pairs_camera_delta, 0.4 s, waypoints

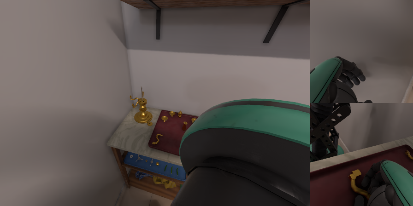R 269 297 636, 6 91 40, -94 19 -29, 10, tips 18 29 107, 17 65 108, 6 44 74, -10 40 67, -22 39 60. L -355 543 290, -2 85 53, 68 40 -61, 39, tips 15 -20 124, 21 -74 125, 4 -74 126, -12 -75 122, -28 -76 109. Base. Head -46 34. Camera 604, 1 -82 -57

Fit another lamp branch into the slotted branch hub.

R: position x=+0 y=+0 z=+1 rotation rx=+0.1 ry=-0.4 rz=-0.3 grip=-7 thumb thumb_x=+0 thumb_y=+5 thumb_z=+0 index index_x=+1 index_y=-5 index_z=+0 middle middle_x=+0 middle_y=-1 middle_z=-1 ring ring_x=+0 ring_y=+0 ring_z=+0 little little_x=+0 little_y=-1 little_z=+0 | L: position x=-1 y=+0 z=+0 thumb thumb_x=+0 thumb_y=+0 thumb_z=+0 index index_x=+0 index_y=+0 index_z=+0 middle middle_x=+0 middle_y=-1 middle_z=-1 ring ring_x=+0 ring_y=+0 ring_z=+0 little little_x=+0 little_y=+0 little_z=+0 | base forward=+0 left=+0 turn_left=+0.0 | head pan=+0.7 tilt=-0.1
